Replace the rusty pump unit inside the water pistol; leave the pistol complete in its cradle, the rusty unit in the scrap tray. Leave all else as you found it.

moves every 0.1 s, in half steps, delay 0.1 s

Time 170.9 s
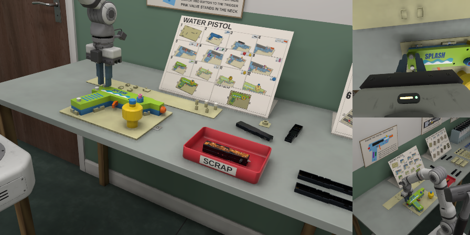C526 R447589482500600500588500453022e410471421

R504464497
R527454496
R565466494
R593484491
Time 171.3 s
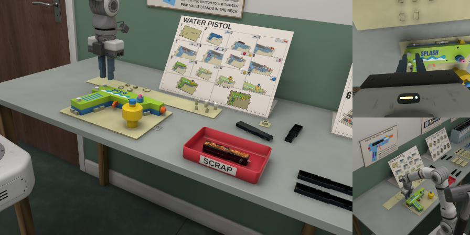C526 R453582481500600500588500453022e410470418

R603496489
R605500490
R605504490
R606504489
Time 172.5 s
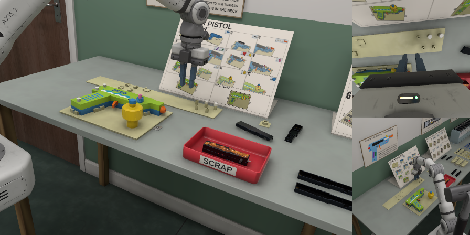C526 R525583474499600500588501453022e449494427

R605504490
R589522491
R560550494
R533560497
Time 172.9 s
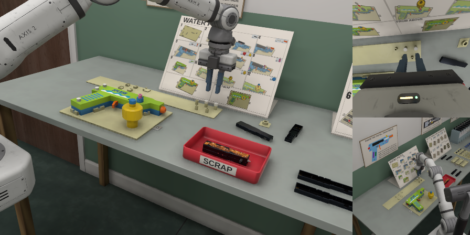C526 R541588473499600500588501453022e462509428

R512552499
R503534499
hold
hold
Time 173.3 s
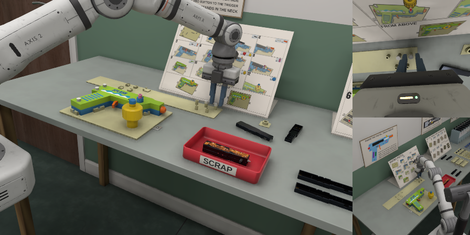C526 R542596473500600500588500453022e465513429

hold
R498500499500500500478
hold
hold
hold
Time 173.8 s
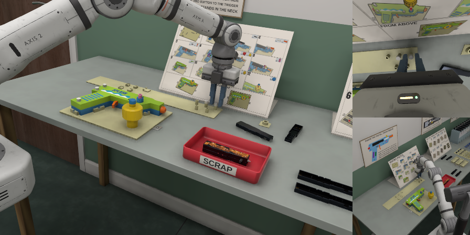C526 R542596473500600500588500453013e464513429

hold
hold
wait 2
R500472500
R500444500
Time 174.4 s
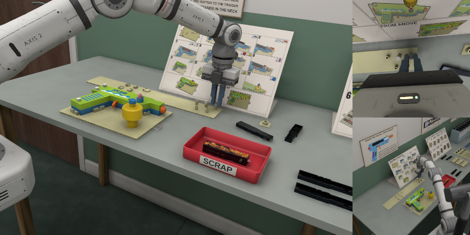C526 R542594473500600500588500453012e464512429

R494416499
R479408498
R442434494
R408470489
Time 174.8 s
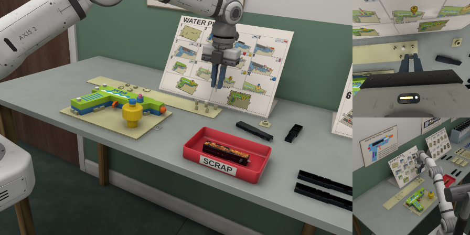C526 R537578472500600500588500453012e458502426

R391490487
R389496486
R389500486
R389500486
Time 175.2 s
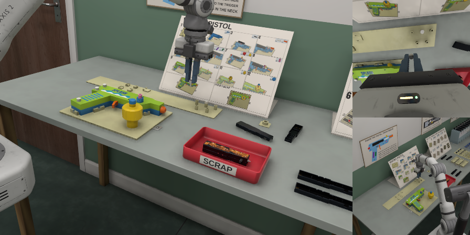C526 R513577469500600500588500453012e441484421

R389498486
R391500487
R393510488
R405522487
